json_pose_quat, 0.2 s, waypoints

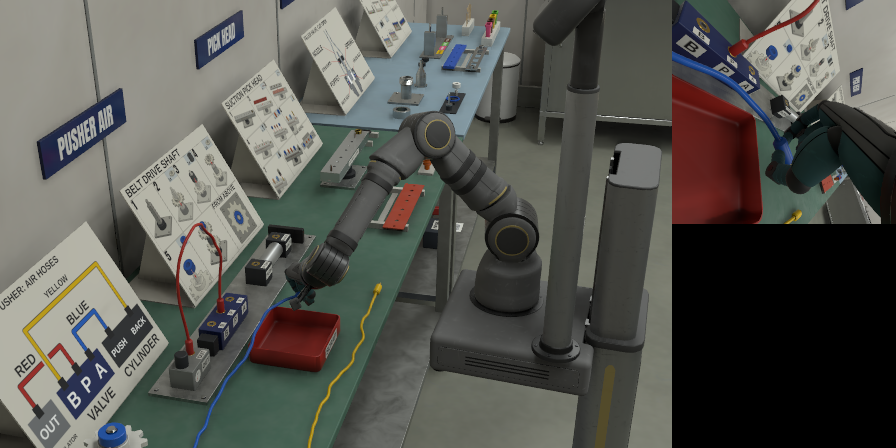R 446 162 97, 4 -37 -93, 80 -55 25, 2, tips 15 28 90, 16 48 92, 5 37 53. Camera -166 1662 1058, 30 -84 -44, -94 -33 -2
{"arm": {"position": [0.446, 0.162, 0.097], "rotation": [0.174, 0.876, 0.444, -0.067], "gripper": 0.002, "thumb": [0.015, 0.028, 0.090], "index": [0.016, 0.048, 0.092], "middle": [0.005, 0.037, 0.053]}}

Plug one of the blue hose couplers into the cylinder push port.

{"arm": {"position": [0.437, 0.101, 0.101], "rotation": [0.165, 0.913, 0.373, 0.009], "gripper": 0.000, "thumb": [0.018, 0.049, 0.076], "index": [0.020, 0.027, 0.075]}}
